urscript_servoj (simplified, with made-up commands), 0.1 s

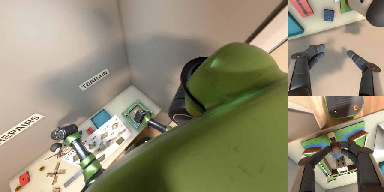R joints -22 -27 111 -33 -97 -62, 273 -203 910, 7 7 -100, 9 99 7, 22, tips 0 -20 144, 12 19 146, -12 19 147. L joints 5 -3 101 -51 -61 -84, 573 354 1029, 54 14 -83, 12 96 24, 58, tips 0 38 146, 12 -36 147, -12 -37 146. Torso joints 821. Base. Camera 83 -41 1810, 38 -31 -87, -62 -78 0
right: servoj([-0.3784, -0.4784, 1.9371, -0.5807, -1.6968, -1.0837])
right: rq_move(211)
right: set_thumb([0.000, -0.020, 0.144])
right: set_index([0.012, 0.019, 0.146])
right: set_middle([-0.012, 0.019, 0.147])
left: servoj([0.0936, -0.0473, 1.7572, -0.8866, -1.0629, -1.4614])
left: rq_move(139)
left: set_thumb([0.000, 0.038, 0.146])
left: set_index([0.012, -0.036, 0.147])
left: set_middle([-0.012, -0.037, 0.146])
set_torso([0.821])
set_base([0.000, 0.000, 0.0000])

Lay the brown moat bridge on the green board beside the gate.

right: servoj([-0.4169, -0.4870, 1.8479, -0.6575, -1.5592, -1.1861])
right: rq_move(241)
right: set_thumb([0.000, -0.013, 0.142])
right: set_index([0.012, 0.012, 0.144])
right: set_middle([-0.012, 0.012, 0.145])
left: servoj([0.0977, -0.0492, 1.7461, -0.9098, -1.0216, -1.4846])
left: set_index([0.012, -0.037, 0.147])
set_base([0.000, 0.000, -0.0002])
